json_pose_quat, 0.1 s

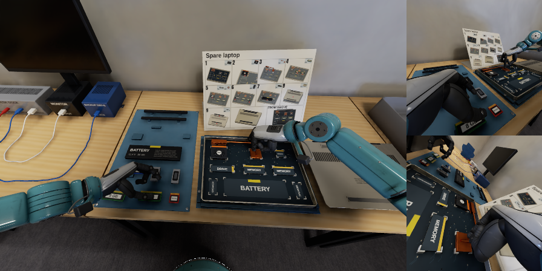R 531 -168 37, 7 12 -99, 49 86 14, 0, tips 21 44 81, 18 47 124, 6 43 75. L 367 158 61, -6 -71 -70, -98 18 -9, 25, tips 15 -19 124, 15 -75 125, 6 -43 74. Base. Camera 179 3 530, 63 3 -77, 4 -100 0
{"right": {"position": [0.531, -0.168, 0.037], "rotation": [0.018, 0.257, 0.964, 0.068], "gripper": 0.000, "thumb": [0.021, 0.044, 0.081], "index": [0.018, 0.047, 0.124], "middle": [0.006, 0.043, 0.075]}, "left": {"position": [0.367, 0.158, 0.061], "rotation": [0.269, 0.577, -0.718, 0.281], "gripper": 0.025, "thumb": [0.015, -0.019, 0.124], "index": [0.015, -0.075, 0.125], "middle": [0.006, -0.043, 0.074]}, "base": [0.000, 0.000, 0.000]}

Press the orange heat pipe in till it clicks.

{"right": {"rotation": [0.018, 0.257, 0.964, 0.067], "index": [0.017, 0.047, 0.125]}, "left": {"position": [0.358, 0.175, 0.051], "rotation": [0.296, 0.614, -0.668, 0.298], "middle": [0.006, -0.043, 0.075]}}
